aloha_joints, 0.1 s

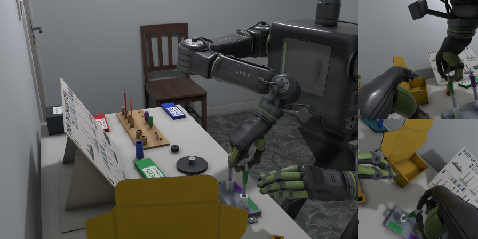R joints 90 -3 -96 104 56 -102 118, 397 94 120, 0 0 -100, 98 -22 0, 0, tips 13 36 106, 20 57 108, 7 45 63, -10 43 56, -22 42 51. L joints -14 13 23 128 83 -58 -26, 397 201 122, 42 -67 -61, -74 14 -66, 96, tips 15 12 123, 21 -106 124, 4 -106 125, -13 -107 122, -28 -104 102. Torso joints 393. Base. Camera 967 656 600, -51 -76 -40, -83 56 -1
[-0.250, 0.231, 0.401, 2.225, 1.442, -1.004, -0.457, 1.00, 0.015, 0.012, 0.123, 0.021, -0.106, 0.124, 0.004, -0.106, 0.125, -0.013, -0.107, 0.122, -0.028, -0.104, 0.102, 1.568, -0.051, -1.683, 1.816, 0.972, -1.785, 2.060, 0.00, 0.013, 0.036, 0.106, 0.020, 0.057, 0.108, 0.007, 0.045, 0.063, -0.010, 0.043, 0.056, -0.022, 0.042, 0.051, 0.393, 0.000, 0.000, 0.000]

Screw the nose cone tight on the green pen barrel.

[-0.250, 0.231, 0.402, 2.225, 1.443, -1.004, -0.457, 1.00, 0.015, 0.012, 0.123, 0.021, -0.106, 0.124, 0.004, -0.106, 0.125, -0.013, -0.107, 0.122, -0.028, -0.104, 0.102, 1.567, -0.050, -1.682, 1.816, 0.976, -1.784, 2.058, 0.00, 0.013, 0.035, 0.106, 0.020, 0.058, 0.108, 0.007, 0.044, 0.063, -0.010, 0.043, 0.056, -0.021, 0.042, 0.051, 0.393, 0.000, 0.000, 0.000]
